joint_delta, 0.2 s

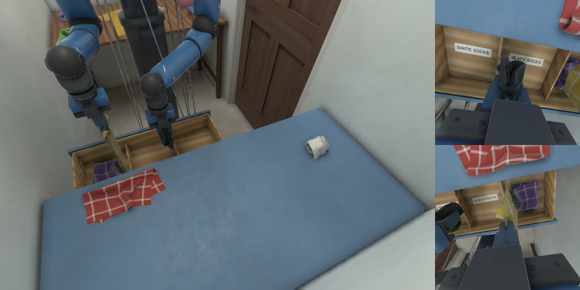R joints 8 -23 128 0 -106 -8, 287 -243 929, 0 0 -100, 0 -100 0, 3. L joints -53 -1 88 0 -87 53, 289 -62 812, 0 0 -100, 0 -100 0, 27. Torso joints 787. Base. Camera 854 -110 1444, -55 26 -79, 41 91 2

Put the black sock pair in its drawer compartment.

R503500500501500497497 L499501499500500502499 B499495500
